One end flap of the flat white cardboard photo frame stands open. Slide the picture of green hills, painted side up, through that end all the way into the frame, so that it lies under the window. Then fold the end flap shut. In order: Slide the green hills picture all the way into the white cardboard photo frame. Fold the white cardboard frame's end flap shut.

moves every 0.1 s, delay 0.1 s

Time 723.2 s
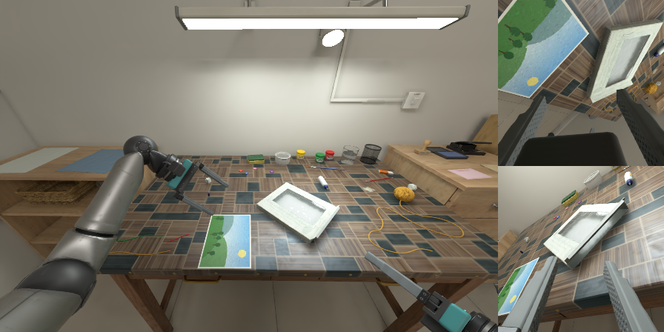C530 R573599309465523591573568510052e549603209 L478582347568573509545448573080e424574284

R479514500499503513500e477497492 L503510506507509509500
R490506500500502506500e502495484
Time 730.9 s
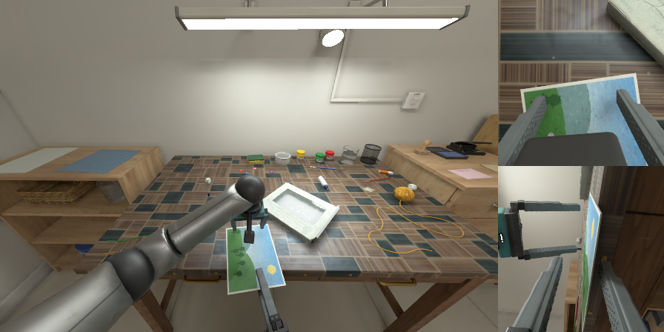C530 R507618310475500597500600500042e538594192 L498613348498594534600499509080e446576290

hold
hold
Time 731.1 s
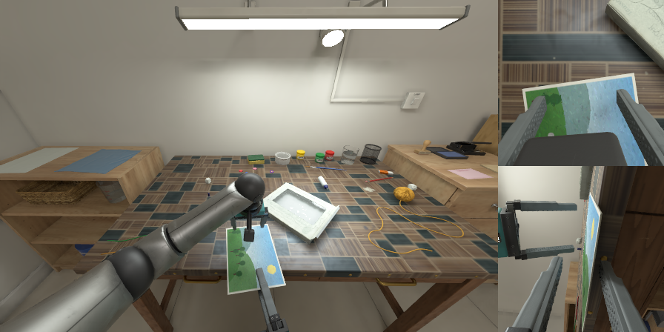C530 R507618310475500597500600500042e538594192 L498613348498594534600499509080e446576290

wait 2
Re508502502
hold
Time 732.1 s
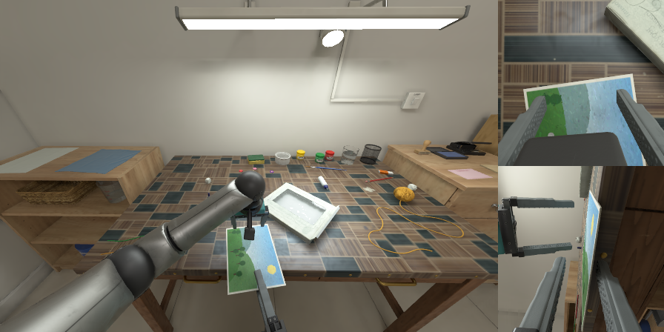C530 R506619310476500597501600500030e543595193 L498610348498594534600499509080e446575291

Re508502503 L500498500
hold
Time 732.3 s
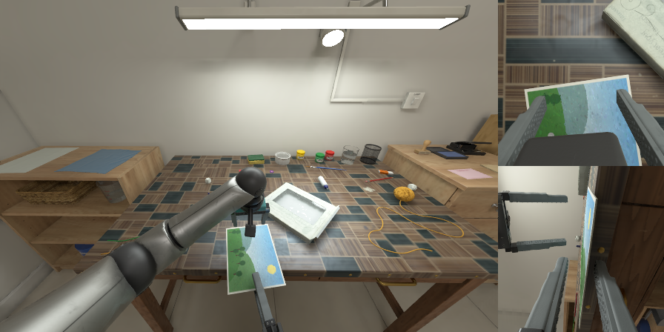C530 R505619309476500597500600500030e542595193 L498609348498594534600499509080e447574291

R499500500500499500490e510502504 L501496501
R495502498 L503480501
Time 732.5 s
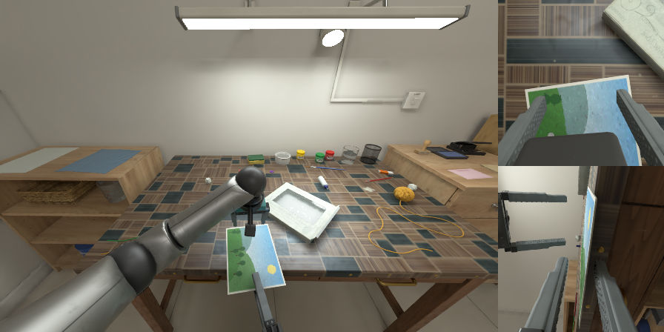C530 R505619309476500597501600500030e544596193 L498609348498594534600499509080e447574291

R493504497501500500476 L507465502
R494503498 L509462503500502500500
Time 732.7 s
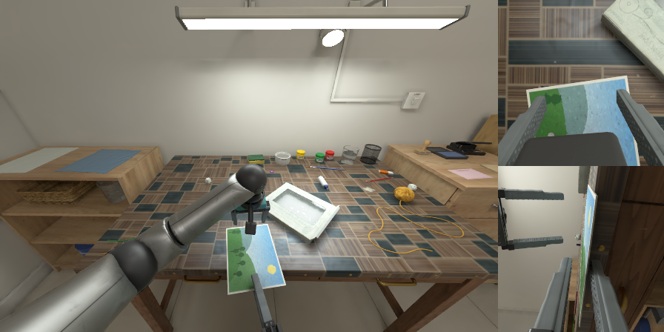C530 R504620309475500597500600500020e546596194 L499605348498594534600499509080e447573292

L510468504500503500500e506476514
R500500500 L512480505501505500500e503477512
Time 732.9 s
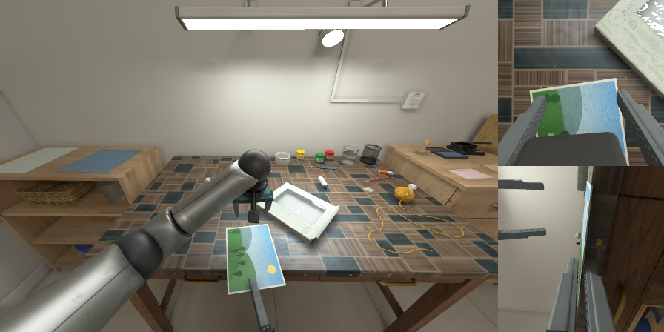C530 R503620309475500597501600501002e545596194 L501597349499594534600499508080e450569295

L512491505501506500500e503486507
Re507501503 L509498502
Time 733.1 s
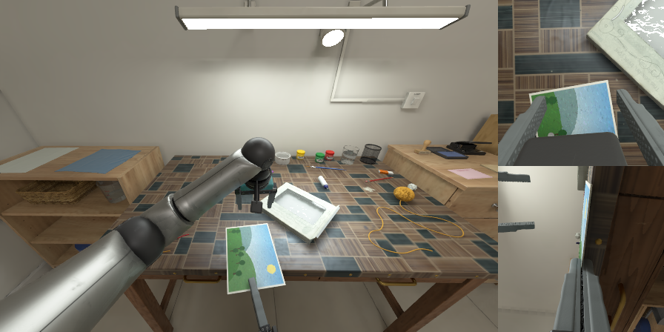C530 R502620309475500597501600501000e545596194 L503592350499594535600499504080e450564298

Re512502505 L503500501500502500500
R500500500e515502507
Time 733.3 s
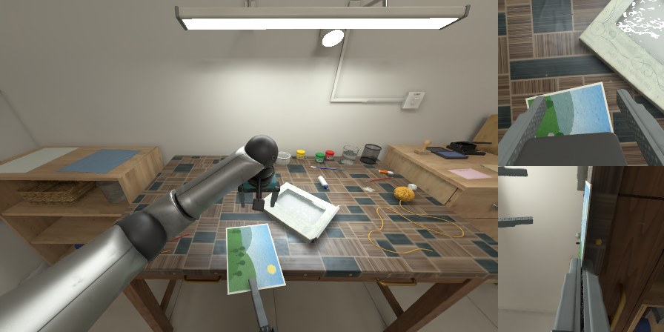C530 R503620309475500597500600500000e546596195 L505591350501594535600499501080e451562298

R499500499e515503508
Re516503509
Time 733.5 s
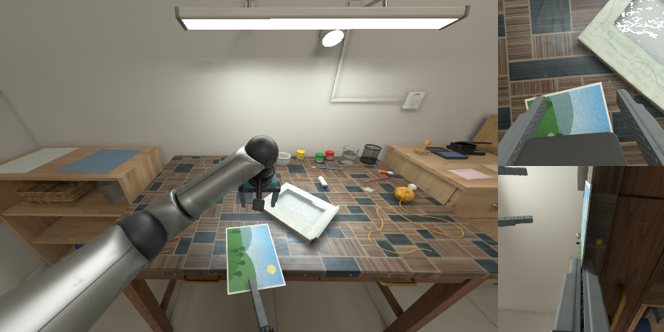C530 R503621309476500597501600500000e549597196 L505591350501594535600499500080e451562298

Re517503510
R500497500 L503500500500501500500
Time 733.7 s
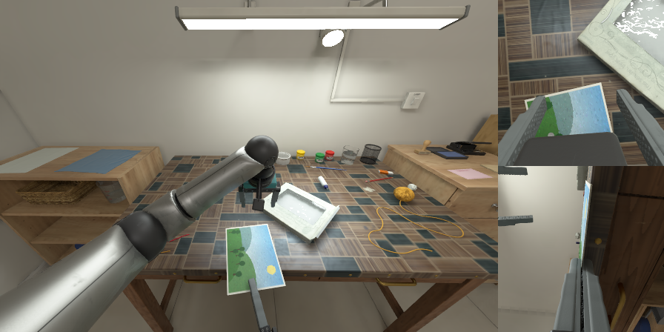C530 R502621308476500597501600500000e552598198 L505591350501594535600499500080e451562298

R500491500 L509500503501505500500
R502481500500499501500 L514499505501508500500
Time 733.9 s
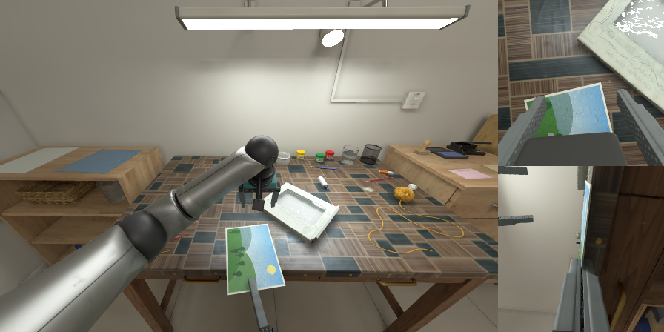C530 R502620309476500597501600500000e555598199 L506591350501594535600499500080e452562298

R505472500e497493487 L516500505501509500500
R513470501500498500500e502492486 L516500505501509500500
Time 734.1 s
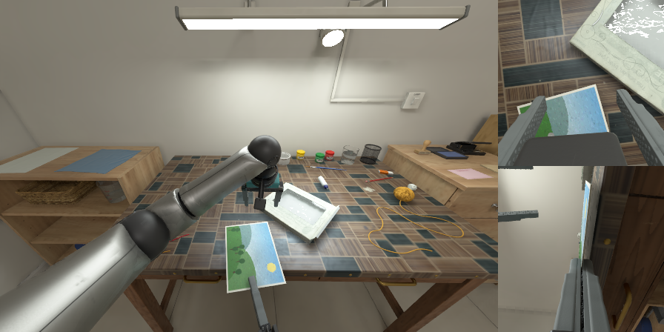C530 R503617309475500597500600500000e554597197 L509591352503593536600499494080e453561299

R525477502500496499500e512491488 L515500505502508500500
R538486502499494499500e531490494 L515500505502508500500
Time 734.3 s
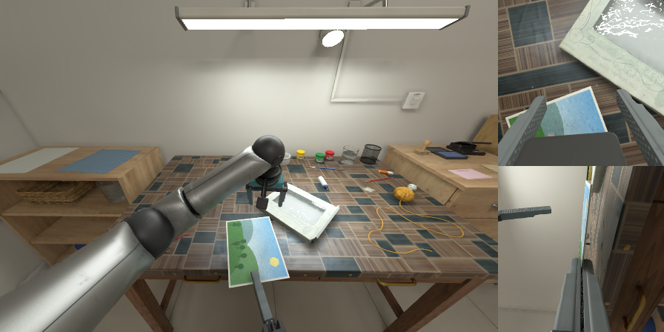C530 R505610309474500597500600500000e554595194 L512591353506593536599499487080e455561299

R547493502498492499500e559485506 L516500505501509499500
R551496502498491500500e579476519 L516500505501509499500
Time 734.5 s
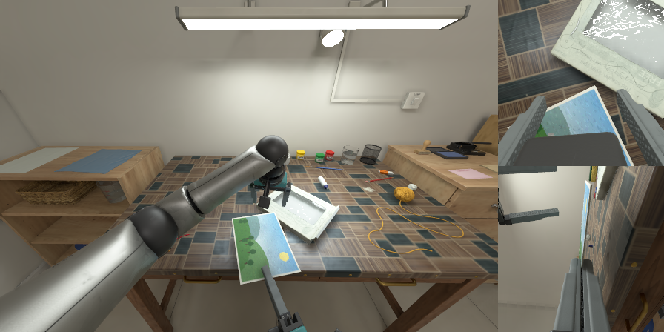C530 R513607309470501595501600499000e559593192 L516591354508593537598499481080e457560299

R550498503499491500500e582466526 L515500505501508500500
R549498503499492499500e576455532 L515500504501508500500
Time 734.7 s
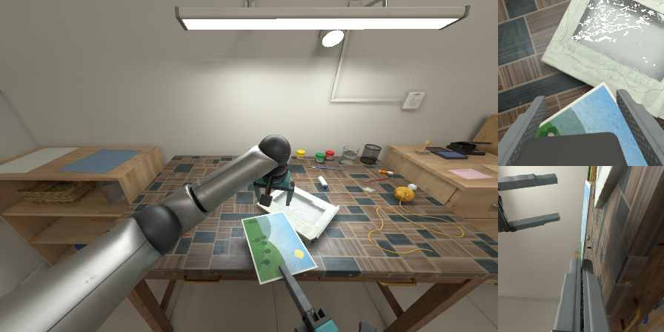C530 R524605310463503593501600498000e576588196 L519591355511592537597499475080e458559300

R549498502498492499500 L514499504501508500500
R550498502498492499500 L514500505502508500500
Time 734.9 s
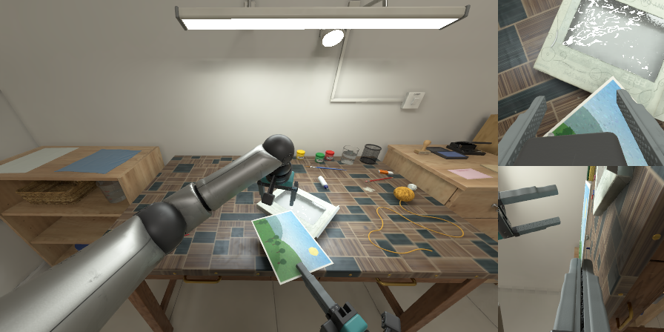C530 R534604310457503590502600498000e593579202 L522591356513592537595499469080e460558300

R551498503498492499500 L515500505502508499500
R553498503499492500500 L514500505501508500500
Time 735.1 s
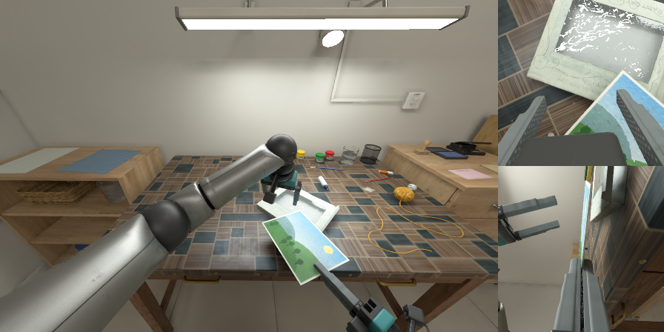C530 R544604311451505587503600496000e606565211 L525591357515592537593500463080e462557300

R554497502499492500500e521444545 L515500505501508500500
R555497502498491499500e512450546 L516500504501509500500
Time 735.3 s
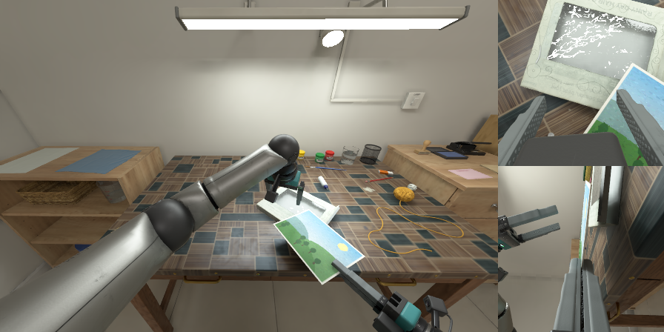C530 R555603312446505584503600496000e613552220 L528591358517591537591500458080e464556300

R555496503498491499500e505465535 L513503504501508500500
R554496503499491499500e501487514 L510506503501506499500
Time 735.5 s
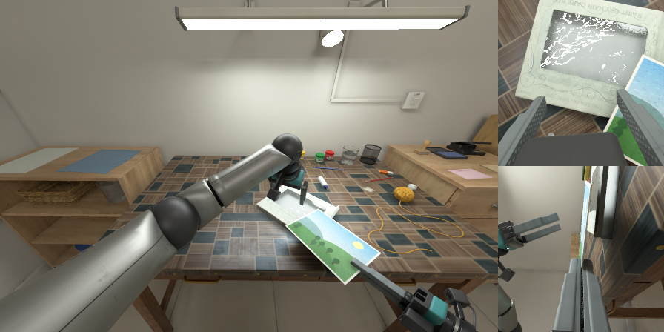C530 R567602312440507580504600495000e616541230 L532591359520591536588500452080e467555300

R554496503499491499500e499511492 L507512501501503499500
R553497504499492500500e497532480 L503517500
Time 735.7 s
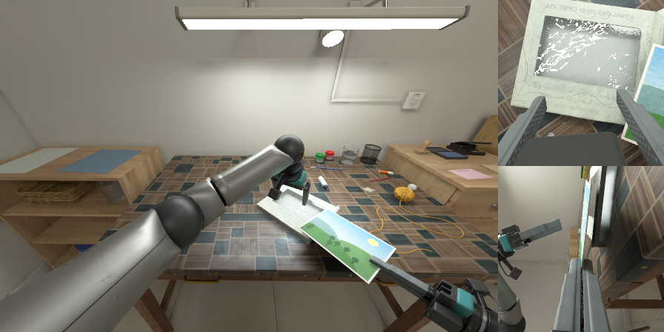C530 R578600313434508575505600494000e616537234 L534592360522591536585500448080e468555300

R548499503499493500500e493541482 L501518500
R541501504498493499500e490542496 L500517501500500500500
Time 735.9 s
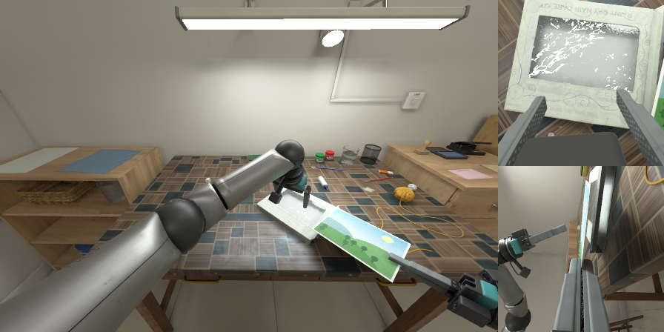C530 R590599313429508570506600495000e616543230 L535596360522591536585500447080e468557299

R531504506496494497500e491534509 L500517500
R520510509494496495500 L500518500
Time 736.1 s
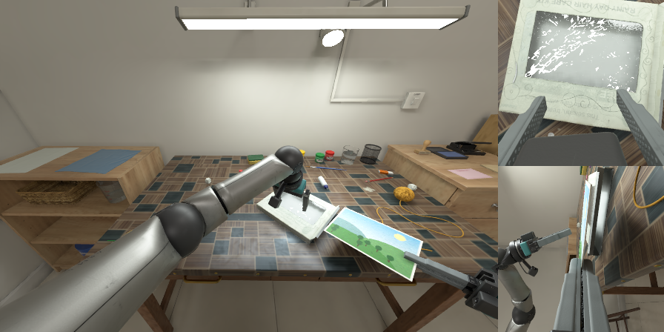C530 R599598314426510566507600494000e614552229 L535600360522591536585500447080e468558299

R510512509493498495500 L499516500
R501510508495499495500 L500512500
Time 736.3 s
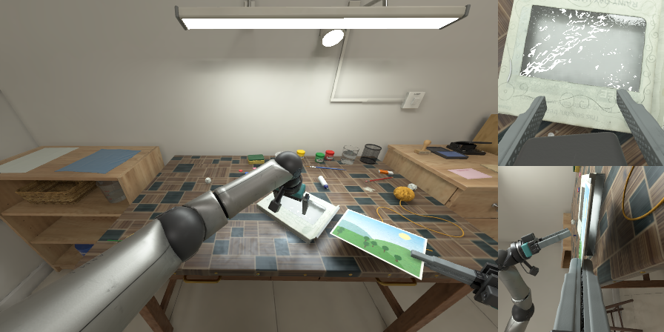C530 R603600315424515563511599490000e612557232 L535603360522591536585500447080e468560298

R498507505497500496500 L500507500
R499503502
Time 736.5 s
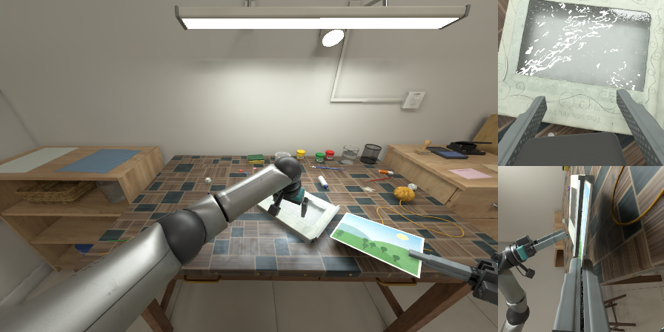C530 R604603317424520562514598485000e612558234 L535606360522591536585500447080e469561297

hold
R500500500
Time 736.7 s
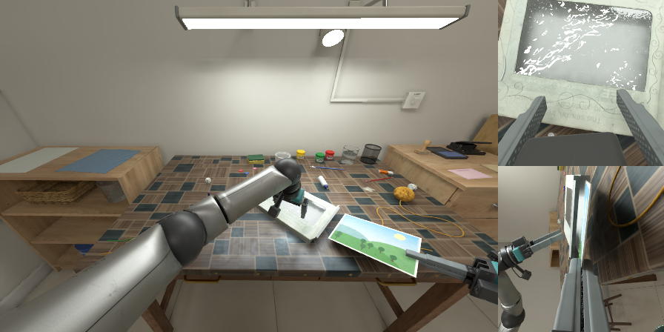C530 R604603317424522561516597484000e612557234 L535607360522591536585500447080e469561297

hold
R497501501 L500502500
R493502503 L499508499500501500500
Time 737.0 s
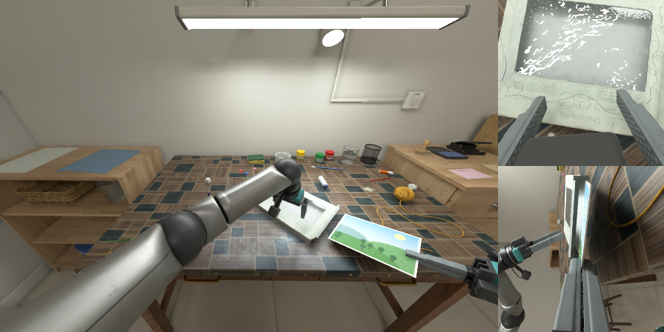C530 R604603317424522562516597484000e612557234 L535607360522591536585500447080e469561297

R489503505500499500500 L499511499
R486504508 L499511500
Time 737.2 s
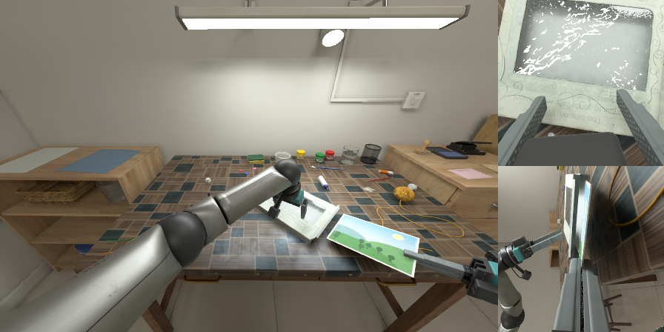C530 R602604318424522562516597484000e612557234 L535608360523591536584500446080e468562297

R485503511 L500509500
R485502513 L500506500
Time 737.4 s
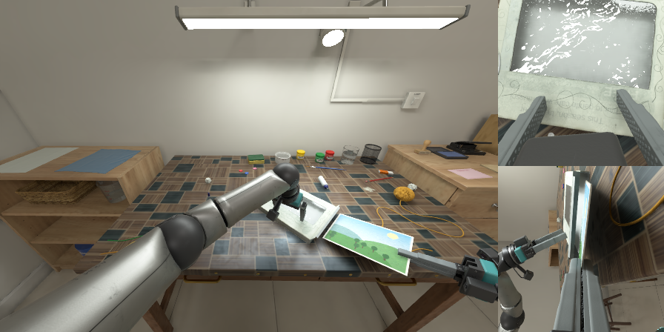C530 R599605319424522561516597484000e612558235 L535611360523591536584500446080e468563297

R486502514 L501503500
R486503515
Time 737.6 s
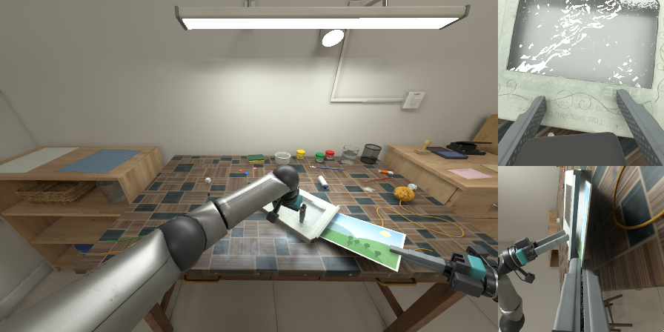C530 R596605322424522561516597484000e611559235 L535612360523591536584500446080e468564296

R486503514 L500502500
R488503512
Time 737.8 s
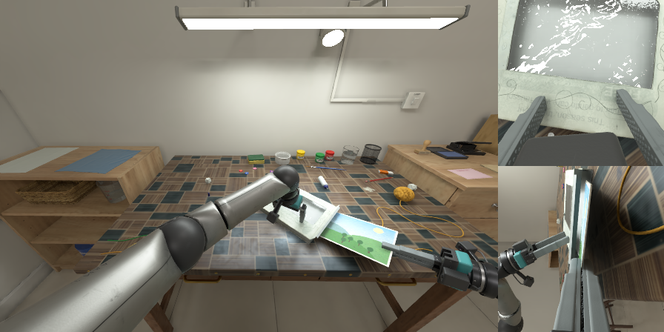C530 R593606325424522561516597484000e611561237 L535612360523591536584500446080e469564296

R490502510500500500540
R490501510500500500540
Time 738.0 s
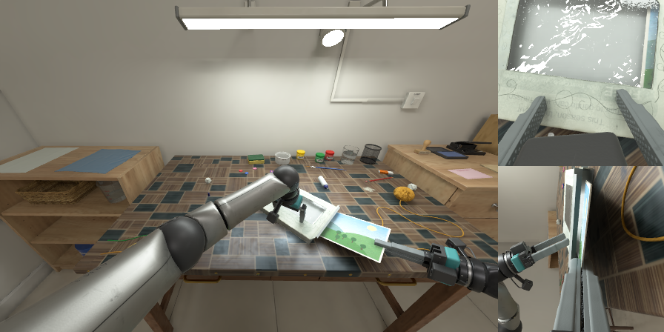C530 R591607328424522561516597484000e610562238 L535612360523591536584500446080e468564296

R490500511500500500540
R489501512500500500540
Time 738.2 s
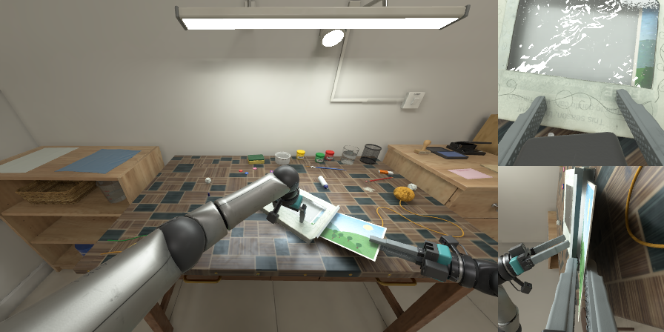C530 R588607330424522561516597484013e609563239 L535612360523591536584500446080e468564296

R486500514500500500536
R484500515
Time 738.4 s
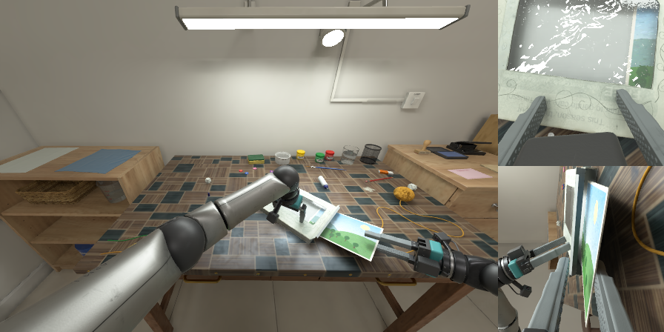C530 R586607333424522561516597484031e609564240 L535612360523591536584500446080e468564296

R483501516500500499500
R483501518498500498500
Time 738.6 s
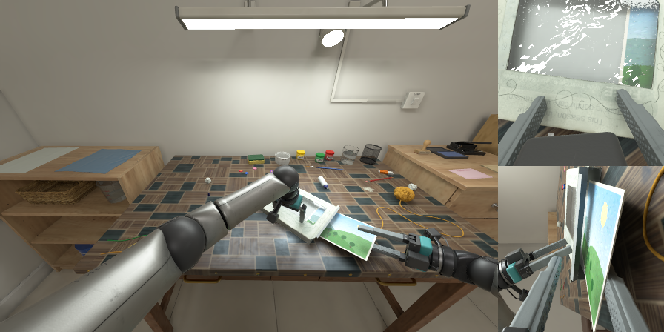C530 R583607336424522561516597484049e608565242 L535612360523591536584500446080e468564296

R483501518496500495500
R483502517493500492500
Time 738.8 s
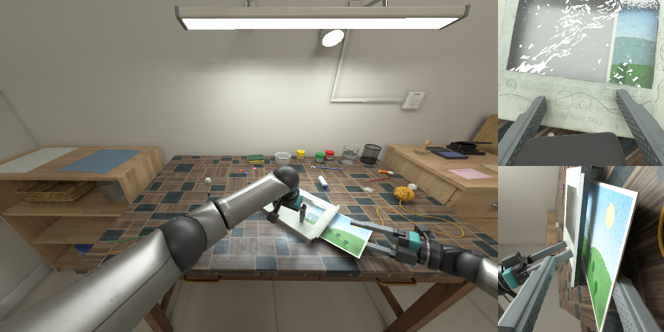C530 R579607340424524560517597483058e607566244 L535612360523591536584500446080e468564296

R492503509490501490500
R504502497489501489500
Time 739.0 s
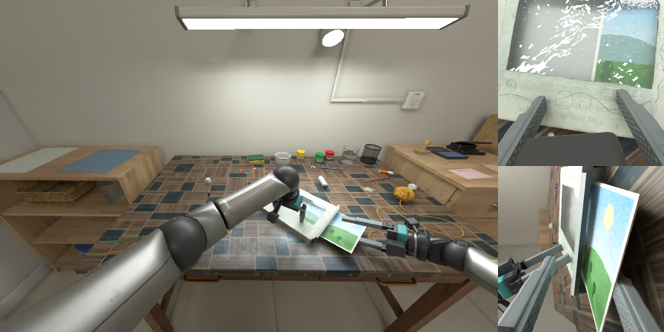C530 R575608343425531559522595478058e607565247 L535612360523591536584500446080e468564296

R516502486491500491500
R522502479495500494500
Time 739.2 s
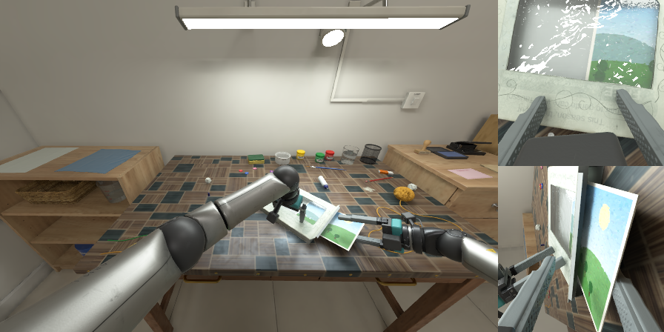C530 R575608343429542556530591470058e609560247 L535612360523591536584500446080e469564296

R522500478500500500500
R518497481505500506500
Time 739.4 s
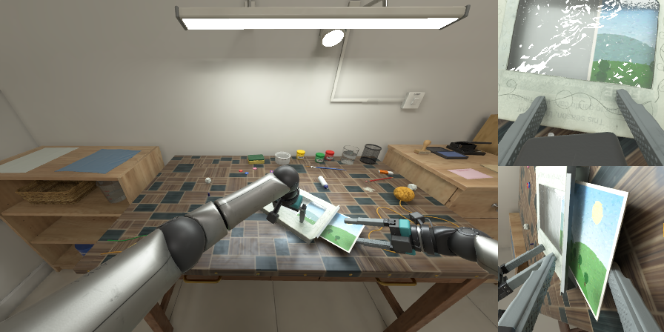C530 R580609339431548554534588466058e611556244 L535612360523591536584500446080e469564296

R512497488506500507500
R505498495
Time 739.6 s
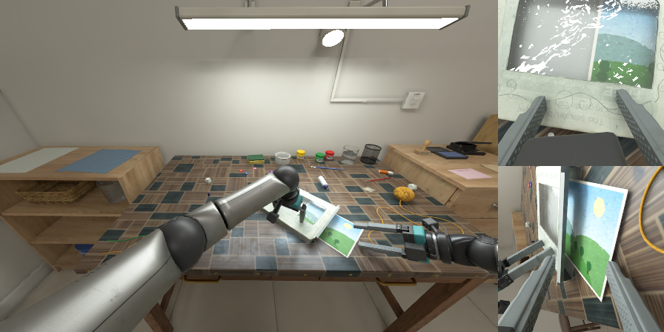C530 R584608335429543556531590469058e612555241 L535612360523591536584500446080e469564296

hold
hold
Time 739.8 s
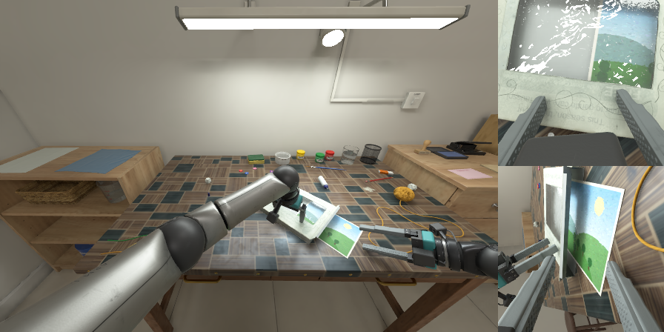C530 R585607333428539557528592472058e612556240 L535612360523591536584500446080e468564296

hold
R497499507505502503500 L500503500
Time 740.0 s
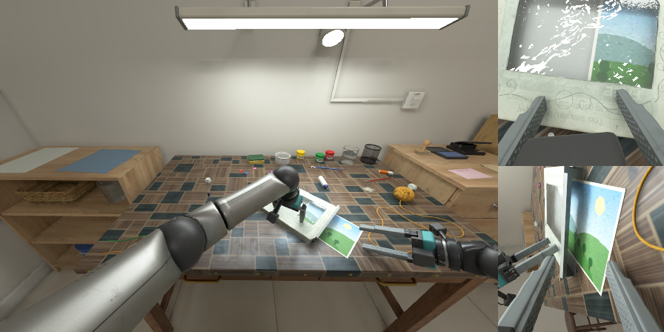C530 R585607333428539557528592472058e612556240 L535612360523591536584500446080e469564296

R494498513509505506500
R494500514510507507500
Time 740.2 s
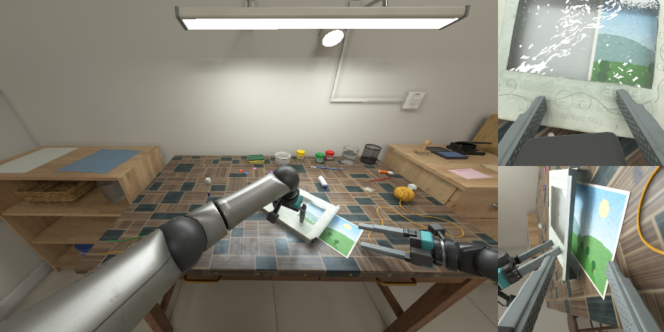C530 R584607335428534560525594476058e612557240 L535612360523590536584500446080e469564296

R496501511509507507500
R497506506505505504500
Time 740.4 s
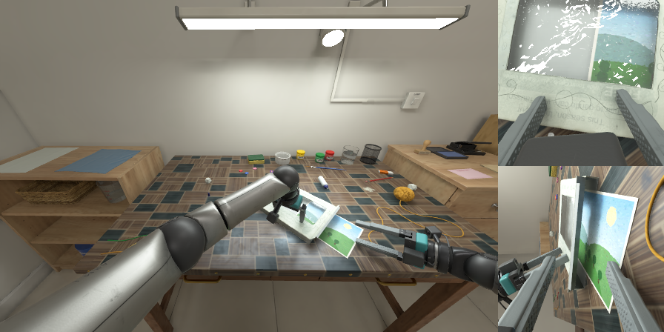C530 R583607338430526566519597482058e610561240 L535612360523591536584500446080e469564296

R497509504502502501500
R494506507
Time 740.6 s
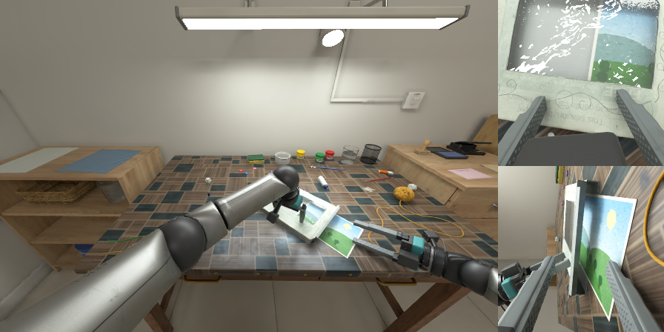C530 R583608339431522569516597484057e609564239 L535612360523591536584500446080e469564296

R489504511
R484504516499499500500
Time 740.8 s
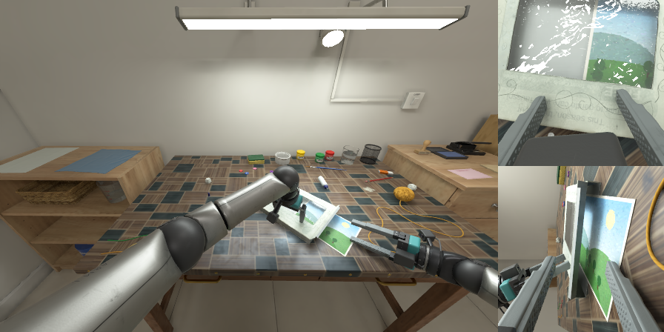C530 R581608341431522569516598485057e608566240 L535612360523590536584500446080e469564296

R481504519
R480503521
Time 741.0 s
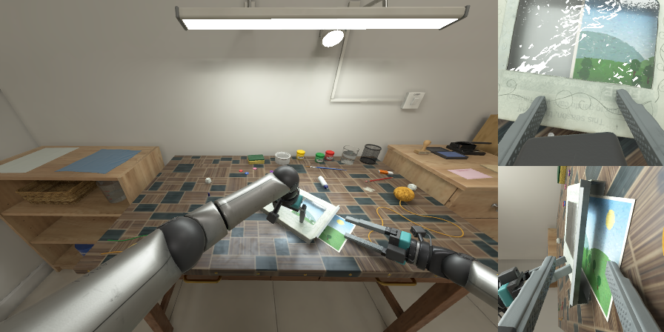C530 R578608345431521569515598485057e607567243 L535612360523590536584500446080e469564296

R479503522499499499500
R479503522
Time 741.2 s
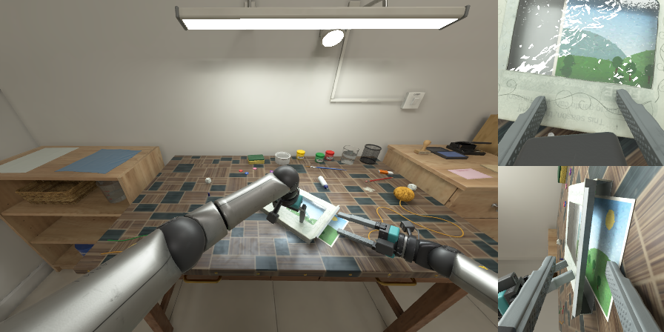C530 R574608349431521569515598485057e605569246 L535612360523590536584500446080e469564296

R480502522
R482502519500499500500
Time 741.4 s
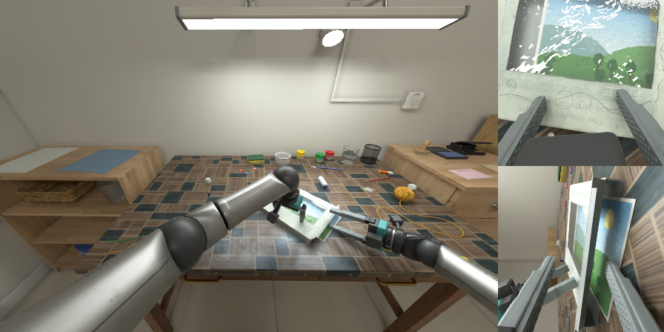C530 R570608354430522568516598485057e603570250 L535612360523590536584500446080e469564296

R484502516
R488502512
